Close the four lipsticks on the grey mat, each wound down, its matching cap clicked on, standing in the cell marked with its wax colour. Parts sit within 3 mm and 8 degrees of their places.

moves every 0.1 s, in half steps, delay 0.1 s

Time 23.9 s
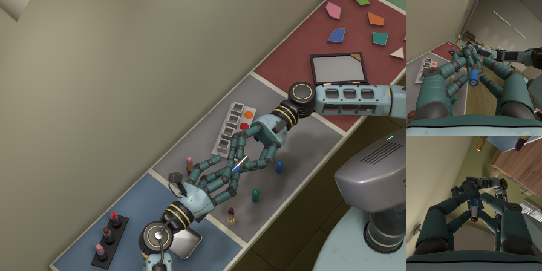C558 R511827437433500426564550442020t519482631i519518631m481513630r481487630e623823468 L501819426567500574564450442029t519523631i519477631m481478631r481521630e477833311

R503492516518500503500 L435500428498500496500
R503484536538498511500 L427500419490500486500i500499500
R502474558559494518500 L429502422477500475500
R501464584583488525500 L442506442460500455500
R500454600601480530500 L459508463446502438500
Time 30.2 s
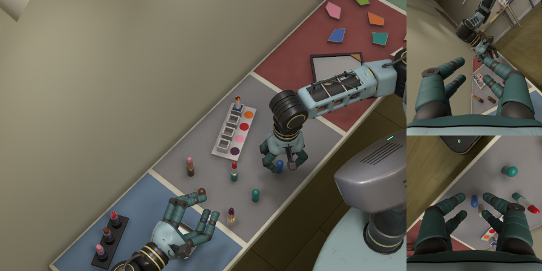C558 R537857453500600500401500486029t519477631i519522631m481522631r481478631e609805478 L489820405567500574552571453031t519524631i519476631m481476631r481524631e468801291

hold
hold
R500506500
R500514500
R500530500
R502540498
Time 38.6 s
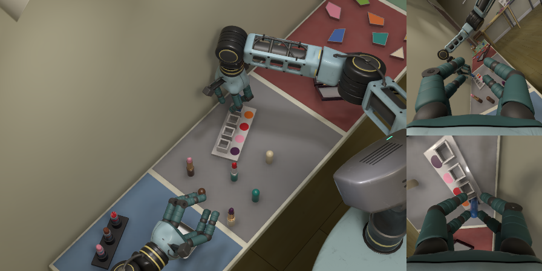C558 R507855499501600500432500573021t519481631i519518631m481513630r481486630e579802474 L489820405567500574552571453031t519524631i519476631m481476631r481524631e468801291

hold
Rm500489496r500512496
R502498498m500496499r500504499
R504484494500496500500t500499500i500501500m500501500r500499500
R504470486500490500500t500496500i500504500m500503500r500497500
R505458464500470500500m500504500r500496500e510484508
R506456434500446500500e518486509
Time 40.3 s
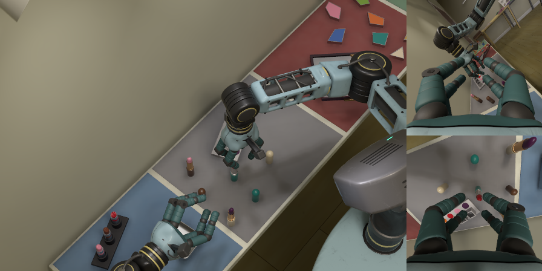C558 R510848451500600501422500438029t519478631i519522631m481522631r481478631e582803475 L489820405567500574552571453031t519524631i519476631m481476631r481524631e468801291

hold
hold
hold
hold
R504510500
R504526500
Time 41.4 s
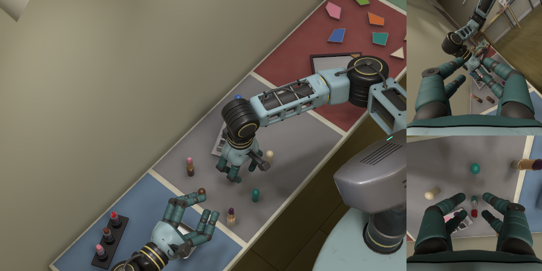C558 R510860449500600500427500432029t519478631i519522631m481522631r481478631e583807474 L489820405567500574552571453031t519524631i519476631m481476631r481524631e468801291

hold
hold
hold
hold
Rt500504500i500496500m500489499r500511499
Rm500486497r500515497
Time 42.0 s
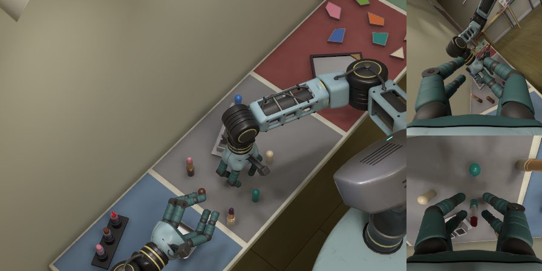C558 R510862449500600500427500432028t519478631i519522631m481521631r481480631e583807474 L489820405567500574552571453031t519524631i519476631m481476631r481524631e468801291

Rm500486496r500515496
Rm500486495r500515495
Rm500484493r500516493
hold
Rm500484493
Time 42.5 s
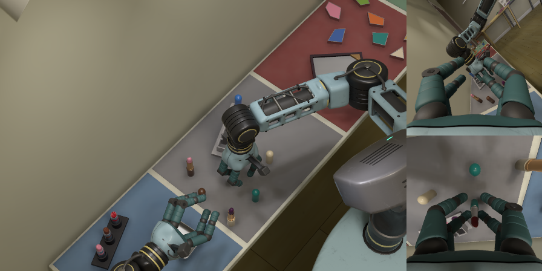C558 R510862449500600500427500432021t519481631i519518631m481513630r481487630e583807474 L489820405567500574552571453031t519524631i519476631m481476631r481524631e468801291

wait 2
R504486500
R504470500496498502500
R506442498488492510500
R510414494479484521500
R514386490467472537500
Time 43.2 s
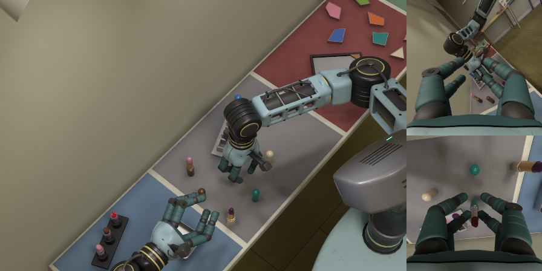C558 R510854448495600495429493429021t519481631i519518631m481513630r481487630e586805475 L489820405567500574552571453031t519524631i519476631m481476631r481524631e468801291

R517368483458464550500
R521366481452458562500
R521376479448456572500
R521404477451456580500e620512498
R517434475453460584500
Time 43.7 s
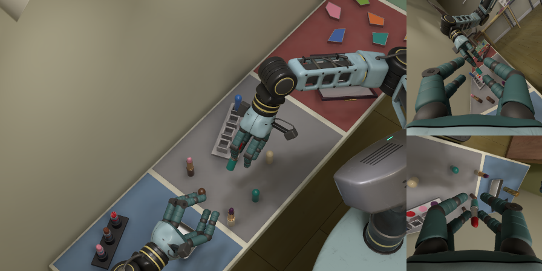C558 R513829443461582458466445424021t519482631i519518631m481513630r481487630e607804479 L489820405567500574552571453031t519524631i519476631m481476631r481524631e468801291

R515468473455464588500
R511494472459470591500 L504500502
R509512472461478593500 L512500512
R505518474465486591500 L523500523
R503518476471492581500 L544498546
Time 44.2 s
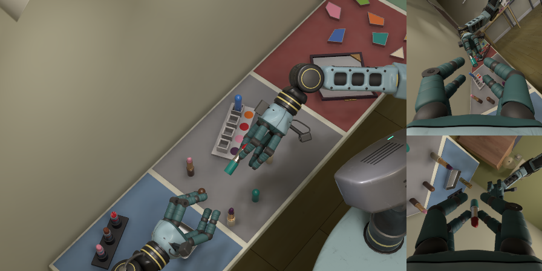C558 R515825436437531429526422443021t519482631i519518631m481513630r481487630e626815472 L491820406567500574552571453031t519524631i519476631m481476631r481524631e467802292

R501516480476498567500 L560498566
R502512486484500547500 L573498577e478530567
R502506490489500528500e501536476 L573498577e478528571
R502502494 L562498562e484520561
L544498544
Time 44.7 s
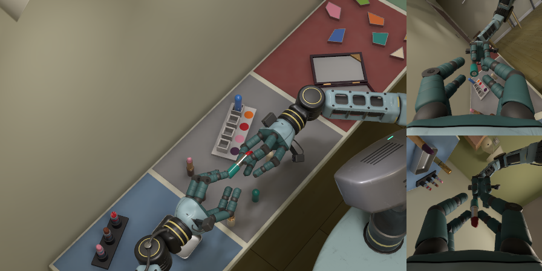C558 R515826433433501426552429452021t519482631i519518631m481513630r481487630e628827464 L504820421567500574552571452031t519524631i519476631m481476631r481524631e463807305

L525500523
hold
hold
hold
L502498498t500495500i500506500m500507500r500493500
Lm500514497r500486497
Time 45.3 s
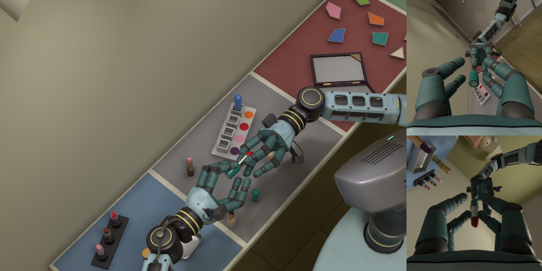C558 R515827433433500426552429452021t519482631i519518631m481513630r481487630e628827464 L507820424567500574552571453031t519524631i519476631m481476631r481524631e463808308

Lm500514497r500486497
Lt500498500m500514497r500486496
Lm500513496r500486495
Lm500514495r500485494
Lr500486495
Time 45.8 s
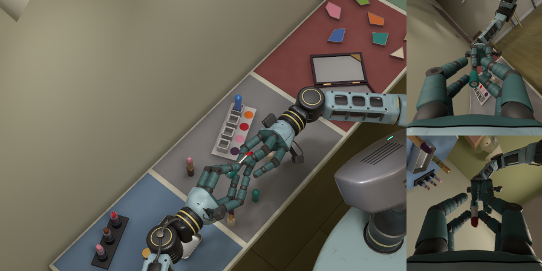C558 R515827433433500426552429452021t519482631i519518631m481513630r481487630e628827464 L507820424567500574552571453020t519518631i519482631m481485630r481515630e463808308

hold
hold
R502498498492500492500 L502502498508500508500
R504496496483500481500 L504504498519500519500
R506492494465500459500 L506506496537500541500
R506486494446500440500 L508510494554500560500
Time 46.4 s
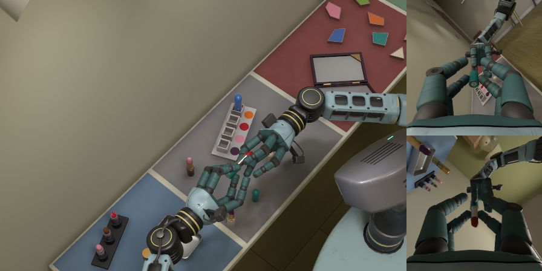C558 R515826433433500426547423457021t519482631i519518631m481513630r481487630e628825465 L507820424567500574548577457020t519518631i519482631m481485630r481515630e463810308

R506482494427500421500e504482510 L508516494571500582500
R506478494415500407500e502490506 L506518496583500595500
R502478496408500397500e500496504 L502522498592500603500
R498476500404500395500e496498504 L498522500596500605500
R496478504404500393500e492498504 L496520504596500607500
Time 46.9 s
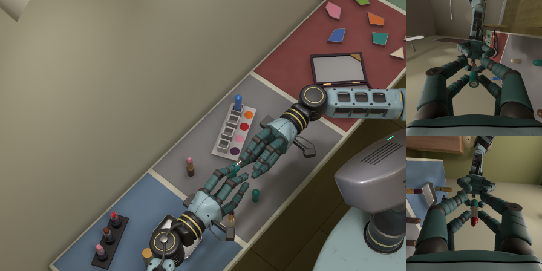C558 R516823432433500426491401508021t519482631i519518631m481513630r481487630e629823466 L508824423567500574491599509020t519518631i519482631m481485630r481515630e467817307

R492480506404500393500e488496506 L492518506596500607500
R490484508404500393500e486498506 L490514508596500607500
R488486510404500393500e484498507 L488512510596500607500
R486490512402500393500e482500507 L486508512596498607500
R484494513402500393500e480500507 L485504515596498607500
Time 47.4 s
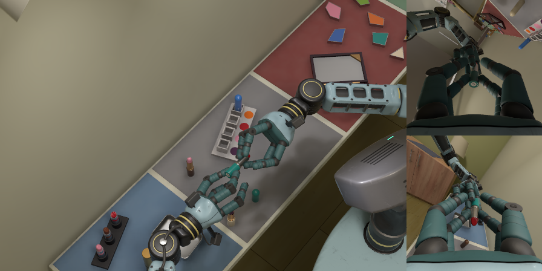C558 R514819434433500426432460561021t519482631i519518631m481513630r481487630e626822468 L506827425568500574432540562020t519518631i519482631m481485630r481515630e472826308

R482500513404500393500e480506503 L485498515596498607500
R484504513404500393500e480504505 L484494513596500609500
R486508512404500391500e482504503 L486490512596500607500
R486512510404502391500e486506500 L488486510596500607500
R490516508404502391500e488508498 L490482508598500607500
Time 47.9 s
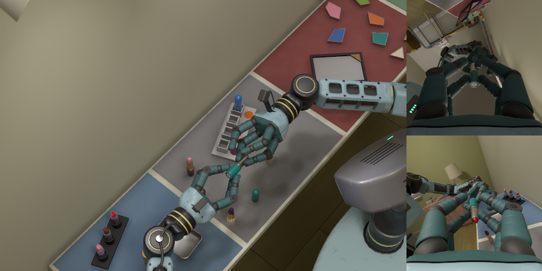C558 R510819437433500425440559554021t519482631i519518631m481513630r481487630e623823469 L502827428567500574440441555020t519518631i519482631m481485630r481515630e477834313

R492520506404502393500e490510496 L494480506598498607500
R496522502404500393500e494508496 L496476502598498607500
R500522500404500393500e496506496 L500476500596498607500
R504522496406500393500e500504498 L504476498596500607500
R506520494406500393500e504504498 L506478494594500605500
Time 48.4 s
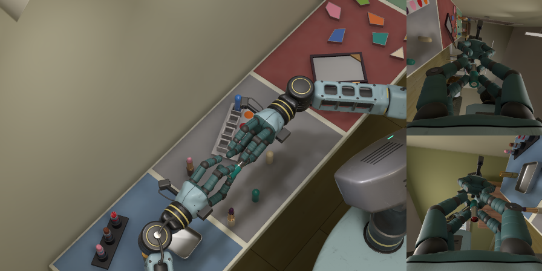C558 R509824439433499426507599493021t519482631i519518631m481513630r481487630e622824468 L501823430567500574508401493020t519518631i519482631m481485630r481515630e482839316

R508518492412500401500 L508480492587500597500
R508514492423500413500 L510484492579500587500
R508508492442500434500 L510488492560500566500
R506504494460500453500 L508492494542500547500
R504502496477500475500 L504496496523500525500
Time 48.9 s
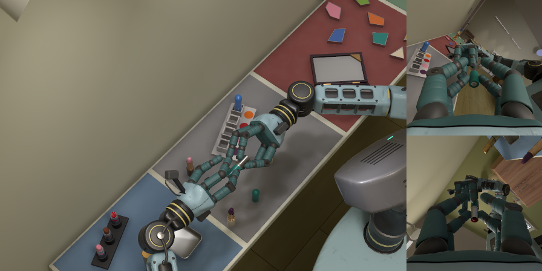C558 R510827437433500426560559446021t519482631i519518631m481513630r481487630e623822469 L502819428567500574560441446020t519518631i519482631m481485630r481515630e485843317

hold
hold
hold
hold
Lm500507498r500493498
Lm500499500r500500501
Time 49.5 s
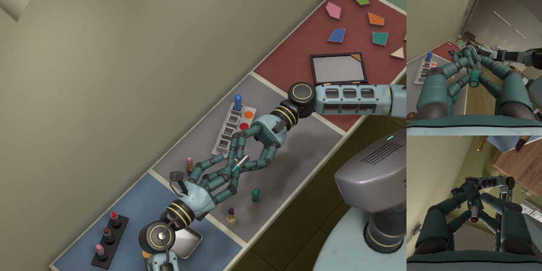C558 R510827437433500426564550442021t519482631i519518631m481513630r481487630e623822469 L502819428567500574564450442020t519518631i519482631m481484630r481515630e486843318

Lt500502500i500498500m500498500r500502500
L500498496t500505500i500495500m500496500r500504500
L491498484t500505500i500494500m500494500r500507499
R502498498502500500500 L477500471m500494500r500507500
R502496504508500502500 L454500446t500502500
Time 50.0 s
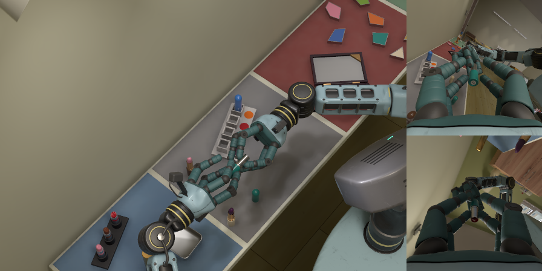C558 R510827437433500426564550442021t519482631i519518631m481513630r481487630e623822469 L501819426567500574564450442030t519523631i519477631m481478631r481521631e486843316

R500492512518500505500 L435500426498500498500
R501482532538498511500 L427500419490500486500
R500474552559494518500 L427502423477500475500
R499462574583488525500 L442506442460500455500
R495454586601480530500 L459508463446502438500
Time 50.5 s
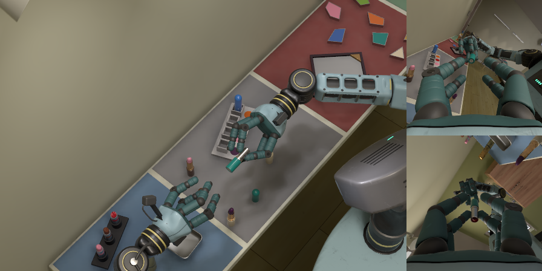C558 R510824445435517426560571462021t519482631i519518631m481513630r481487630e622817472 L487820412567500575557436449032t519524631i519476631m481476631r481524631e484838305

R493450592613470532500 L475512483433502424500
R491452590615460530500 L486514494425502417500
R489464584613450526500 L492516500421500413500
R487480579611440522500 L498518500419500411500
R484506571607430518500 L500518498419500411500
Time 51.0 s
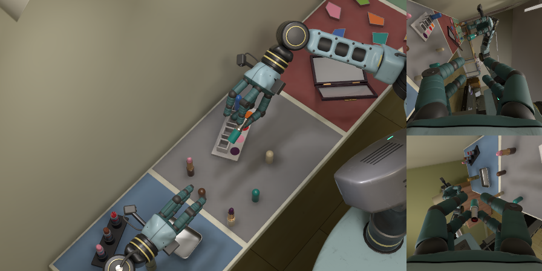C558 R509817464447560440541580544021t519482631i519518631m481513630r481487630e609806478 L483823410567500574506400494032t519524631i519476631m481476631r481524631e480833301

R484530565602422512500e418458507 L504518496419500411500
R482552561596416507500 L506518494419500411500
R484566559590410501500 L510516492419500411500
R484578555584402495500 L512514490419500411500
R486584553578398487500 L514512488419500411500
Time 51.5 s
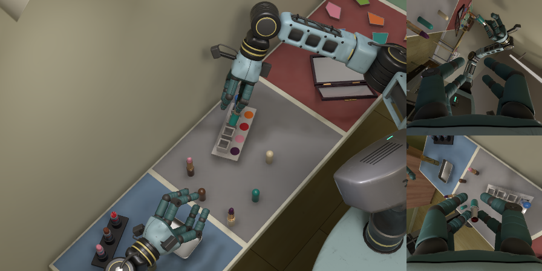C558 R506828478472590468491531595021t519482631i519518631m481513630r481487630e593800478 L484827409567500574447430548032t519524631i519476631m481476631r481524631e476826298

R490592550569400482500 L514508488421500411500
R492594546559408478500 L513506486421500413500
R495590536543426478500 L514502488427500419500
R499580526531444481500 L514500488435500428500
R500562514518466487500 L510498492452500446500
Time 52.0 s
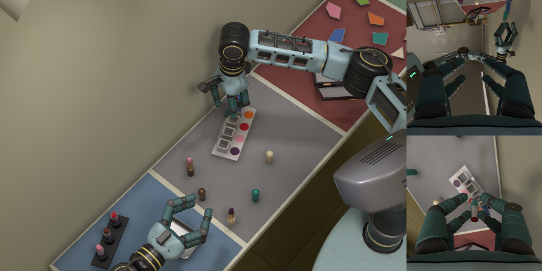C558 R504846488497600496438501578021t519482631i519518631m481513630r481487630e581799475 L487828407567500574426504567032t519524631i519476631m481476631r481524631e474820294

R502544506510482494500 L508498494467500463500
R502524500 L506498496481500481500
hold
hold
hold
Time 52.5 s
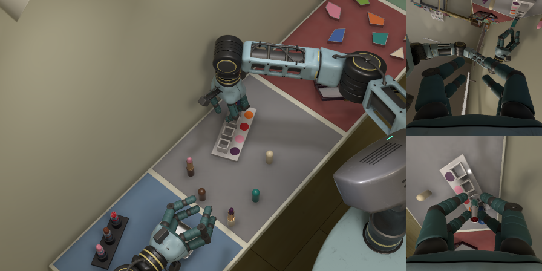C558 R504852489500600500432500573021t519482631i519518631m481513630r481487630e579801474 L488828406567500574428527564032t519524631i519476631m481476631r481524631e473817293

hold
R500504498
R500508500
R500518500e494500498
R502524500
R502530500
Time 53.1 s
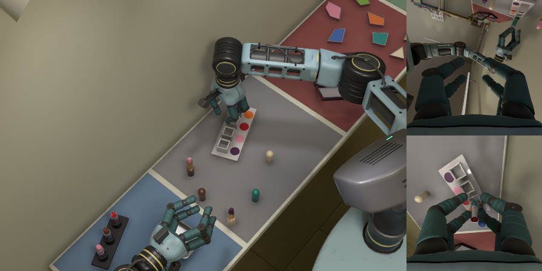C558 R504855489500600500432500573021t519482631i519518631m481513630r481487630e579801474 L488828406567500574428526565032t519524631i519476631m481476631r481524631e473818293

R502532498
R500526498
R500518498
hold
hold
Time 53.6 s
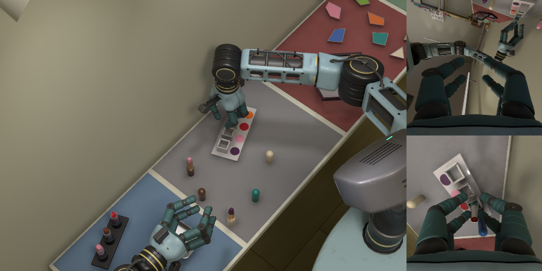C558 R504860489500600500432500573021t519482631i519518631m481513630r481487630e579803473 L488828406567500574428526565032t519524631i519476631m481476631r481524631e473818293

hold
hold
Rm500492497r500508497 L504498500496500494500
Rm500501500r500501500 L504498498490500488500
Rt500498500i500502500m500502500r500498500 L506498496477500475500
R502496500t500495500i500505500m500504500r500496500 L508496494467500463500
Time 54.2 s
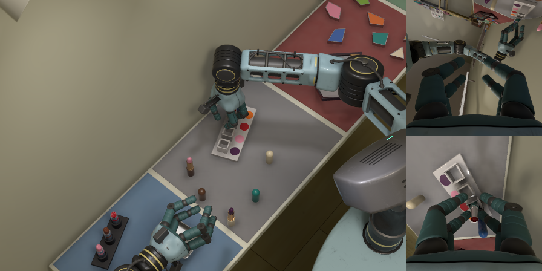C558 R504860489500600500432500573021t519481631i519518631m481515630r481486631e579803473 L488828406567500574430534563032t519524631i519476631m481476631r481524631e473817292

R502488500t500496500i500504500 L510494494454500450500
R502474498 L510492492448500440500
R506450488m500504500r500495500 L510490492442500434500
R509434474 L510488492442502432500
R516438445t500501500m500504501 L510486494440502432500
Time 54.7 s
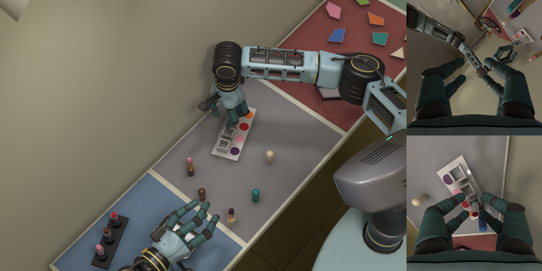C558 R504853488500600500432500573029t519477631i519522631m481520630r481481631e580801474 L489826405567500574455579541032t519524631i519476631m481476631r481524631e472812291

R523454415r500497501 L508486496440502434500
R530474383 L506484496440500434500
R535488359r500499500e522510505 L504484498440500434500
R541498344e512512502 L502484498440500432500
R542504340 L502484500440500432500
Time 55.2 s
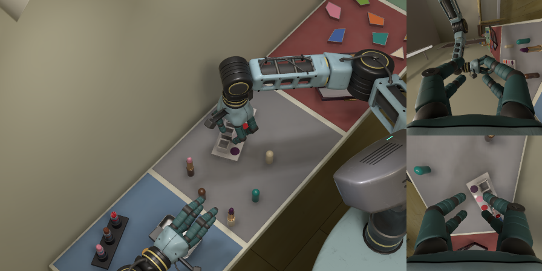C558 R509847464499600501432499573028t519478631i519522631m481522631r481478631e585802476 L490823404567500574499600500032t519524631i519476631m481476631r481524631e470808290

R541514346 L500486500442500432500
R537524359 L500486502442500434500
R530538385 L498488502446500438500
R523546415 L496488504452500446500
R514542447 L498492504463500459500
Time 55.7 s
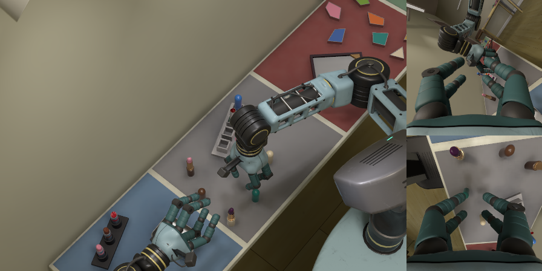C558 R516853437500600501432499573028t519478631i519522631m481522631r481478631e582807474 L489820404567499574543582462032t519524631i519476631m481476631r481524631e469805290

R509532474 L500494502475500473500
L502496502485500485500
R504508498
hold
hold
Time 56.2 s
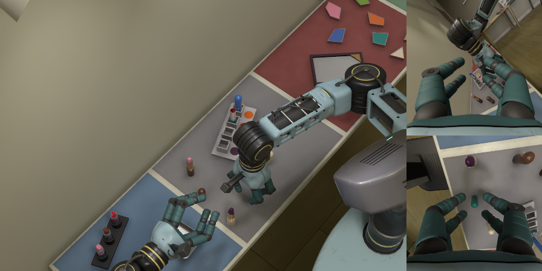C558 R516857434500600500432500573028t519478631i519522631m481522631r481478631e582810473 L489820405567500574553571453032t519524631i519476631m481476631r481524631e469805291

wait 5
L504498500
hold
hold
R502506500
R502516500
R502530500
R502540498
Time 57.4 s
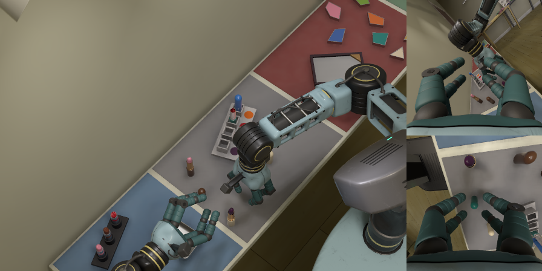C558 R516859434500600500432500573028t519478631i519522631m481522631r481478631e582811472 L489820405567500574553571453032t519524631i519476631m481476631r481524631e469805291

R502538500
R502530500
R502518500
hold
hold
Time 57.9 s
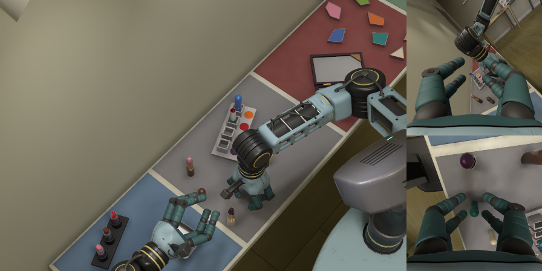C558 R516865434500600500432500573028t519478631i519522631m481522631r481478631e583813472 L489820405567500574553571453032t519524631i519476631m481476631r481524631e469805291

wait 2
Rt500504500i500496500m500489499r500510500
Rm500485497r500514497
Rt500503500m500485496r500514497
Rm500485495r500515495
Rm500484493r500516493
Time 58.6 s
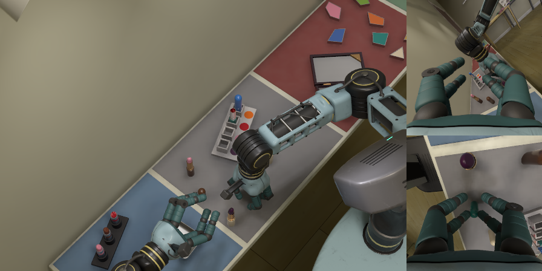C558 R516865434500600500432500573021t519482631i519519631m481513630r481486630e583813472 L489820405567500574553571453032t519524631i519476631m481476631r481524631e469805291

hold
hold
hold
hold
R502484504
R498466512
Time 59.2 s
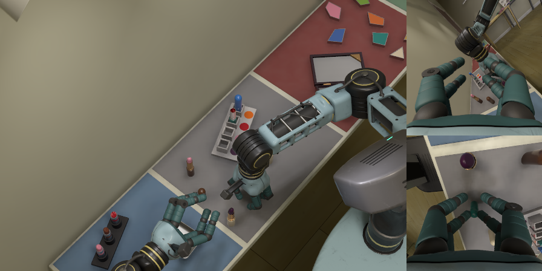C558 R516865434500600500432500573021t519482631i519518631m481513630r481487630e583813472 L489820405567500574553571453032t519524631i519476631m481476631r481524631e469805291

R491430534502500498500e492462510
R484402563504500494500e488444514
R473390599508500492500e480432513
R464396627510500490500e476420511 L502500500
R459422648512500488500e474424505
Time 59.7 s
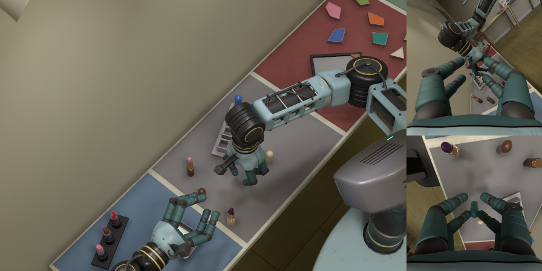C558 R512847449504600503432500573021t519482631i519518631m481513630r481487630e581802474 L489820405567500574553571453032t519524631i519476631m481476631r481524631e469805291

R455452656514500488500e464438495
R457478656514500488500e455460486
R459494648514500488500e451472478
R468510623512500490500e455484476
R477522593512500494500
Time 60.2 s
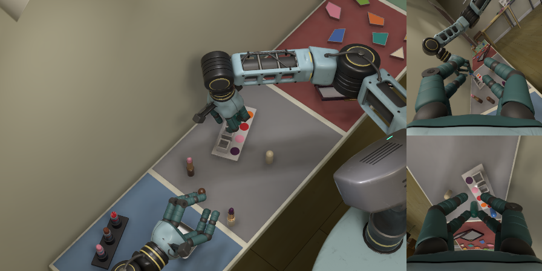C558 R503842480514598510432502574021t519482631i519518631m481513630r481487630e572793472 L489820405567500574553571453032t519524631i519476631m481476631r481524631e469805291

R488526556
R495526528
R500520510
hold
hold
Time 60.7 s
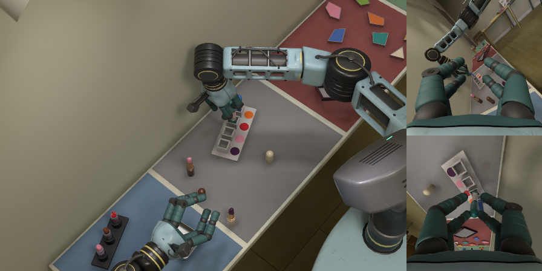C558 R501846487515598514432500574021t519482631i519518631m481513630r481487630e569794470 L489820405567500574553571453032t519524631i519476631m481476631r481524631e469805291

R502500500
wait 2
R502502500
R502506500
R502510500
R504510502
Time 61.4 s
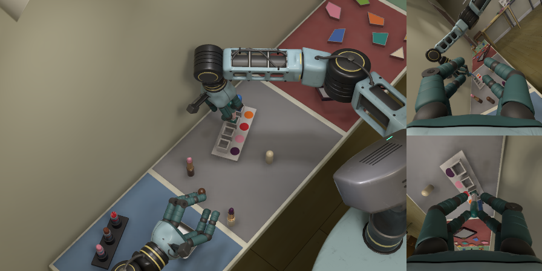C558 R501847487515598514432500574021t519482631i519518631m481513630r481487630e569794470 L489820405567500574553571453032t519524631i519476631m481476631r481524631e469805291

R506506502498500502500
R510502504494500504500
R512502508486500512500
R514506512481500521500
R514516512479500523500
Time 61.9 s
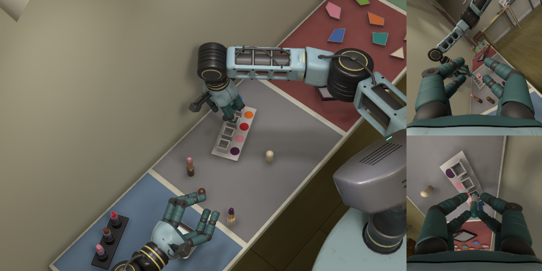C558 R502848488510599508432500573021t519482631i519518631m481513630r481487630e573795472 L489820405567500574553571453032t519524631i519476631m481476631r481524631e469805291

R512524508483500521500
R508530504
R504530500494500506500
R502530498
R500526498
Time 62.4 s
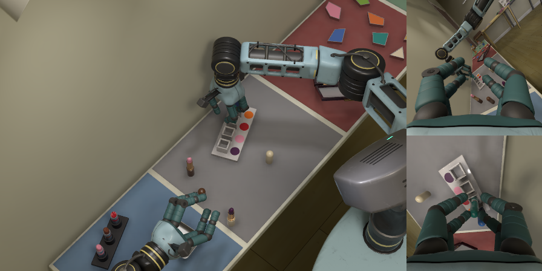C558 R503854489501600500432500573021t519482631i519518631m481513630r481487630e579799474 L489820405567500574553571453032t519524631i519476631m481476631r481524631e469805291

R502524498
R502526500
R502528500
R502528500
hold
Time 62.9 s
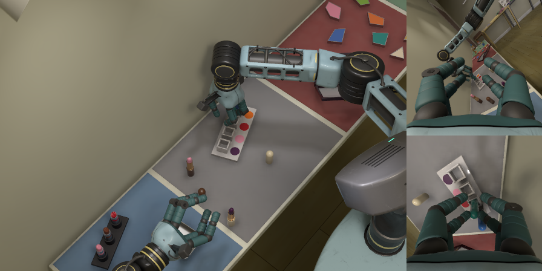C558 R503856489500600501432500573021t519482631i519518631m481513629r481486629e578800473 L489820404567500574553571453032t519524631i519476631m481476631r481524631e469805291

hold
R504524502
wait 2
R504518502
R504514502
R504504502
R504494502
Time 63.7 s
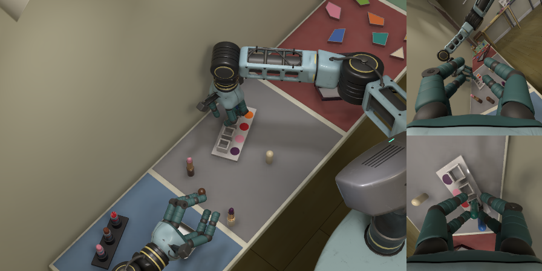C558 R503856489501600501432500573021t519482631i519518631m481513629r481487629e578800473 L489820405567500574553571453032t519524631i519476631m481476631r481524631e469805291

R504488502
R504486500
hold
hold
hold
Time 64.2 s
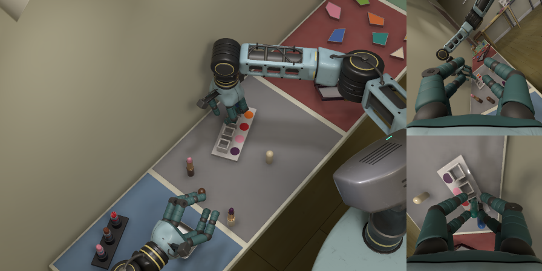C558 R503854489501600500432500573021t519482631i519518631m481513630r481487630e578800474 L489820405567500574553571453032t519524631i519476631m481476631r481524631e469805291

hold
hold
R502502500
R504504500
R504508500
R504508500
